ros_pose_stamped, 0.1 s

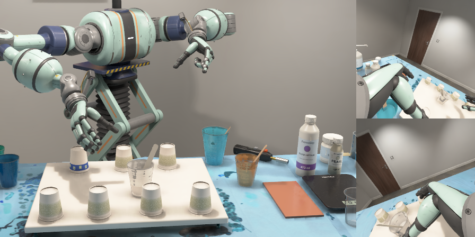R 565 -572 957, 75 29 -59, 36 -93 0, 96, tips 15 -12 123, 21 106 124, 4 106 125, -13 107 122. L 572 -196 1094, -1 -77 -64, -100 2 -1, 71, tips 15 12 123, 15 -105 124, 6 -43 74, -10 -40 66. Camera 1502 -1460 1418, -58 75 -30, 79 62 1
right_pose: {position: {x: 0.5645, y: -0.5722, z: 0.9571}, orientation: {x: -0.876, y: -0.165, z: -0.445, w: 0.084}}
right_gripper: {position: 0.0960}
right_thumb: {thumb_x: 0.0152, thumb_y: -0.0123, thumb_z: 0.1229}
right_index: {index_x: 0.0212, index_y: 0.1058, index_z: 0.1242}
right_middle: {middle_x: 0.0038, middle_y: 0.1060, middle_z: 0.1251}
right_ring: {ring_x: -0.0128, ring_y: 0.1067, ring_z: 0.1219}
left_pose: {position: {x: 0.5719, y: -0.1959, z: 1.0941}, orientation: {x: 0.631, y: -0.649, z: 0.300, w: 0.301}}
left_gripper: {position: 0.0711}
left_thumb: {thumb_x: 0.0146, thumb_y: 0.0119, thumb_z: 0.1228}
left_index: {index_x: 0.0149, index_y: -0.1053, index_z: 0.1235}
left_middle: {middle_x: 0.0062, middle_y: -0.0433, middle_z: 0.0738}
left_ring: {ring_x: -0.0101, ring_y: -0.0402, ring_z: 0.0656}

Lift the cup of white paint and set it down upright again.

finished: true
